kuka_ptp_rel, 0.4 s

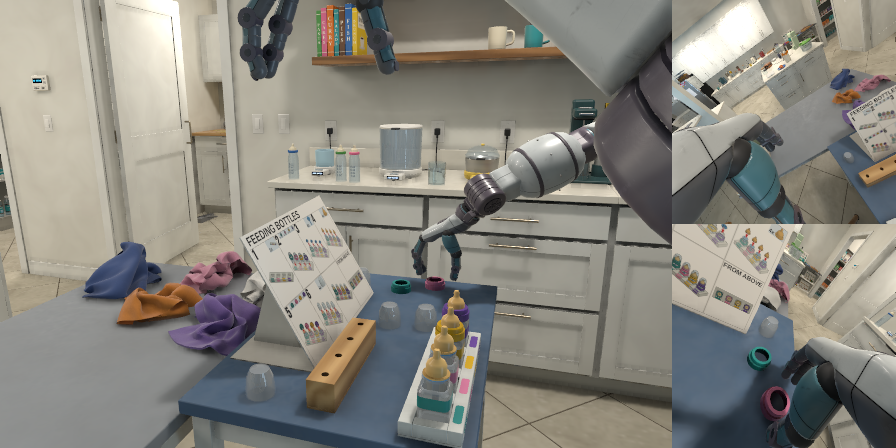R joints 122 82 -122 103 49 -41 63, 662 -580 48, 0 0 -100, 95 -31 0, 76, tips 21 9 153, 30 106 155, 6 106 155. L joints 121 46 -57 104 72 -104 49, 716 213 567, 0 0 -100, -100 0 0, 119, tips 22 14 152, 30 -130 154, 6 -130 154. Torso joints 463. Base. Camera 529 785 535, 29 -93 -25, -96 -29 -2

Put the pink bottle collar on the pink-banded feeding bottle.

R: PTP_REL {A1 -0.44, A2 -0.46, A3 -0.10, A4 -0.44, A5 -0.31, A6 0.41, A7 0.51}
R: GRIP(75.1)
R: SET_thumb({thumb_x 0.3, thumb_y 2.2, thumb_z 0.0})
R: SET_index({index_x -0.1, index_y -1.6, index_z 0.0})
R: SET_middle({middle_x 0.0, middle_y -1.2, middle_z 0.0})
L: PTP_REL {A1 -0.04, A2 -0.03, A3 -0.04, A4 -0.12, A5 -0.04, A6 0.06, A7 -0.07}
